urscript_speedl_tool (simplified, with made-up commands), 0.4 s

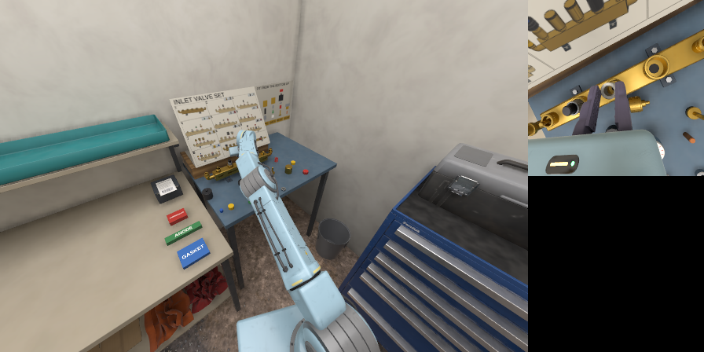R -122 524 861, -21 77 60, 94 -1 34, 22. Head -13 38. Camera 1460, 0 62 78, 100 0 0

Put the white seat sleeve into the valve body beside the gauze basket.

speedl(in_tool([-0.010, 0.004, 0.019, 0.00, 0.00, 0.00]), a=5)
rq_move(255)
set_head([0.00, 0.00])
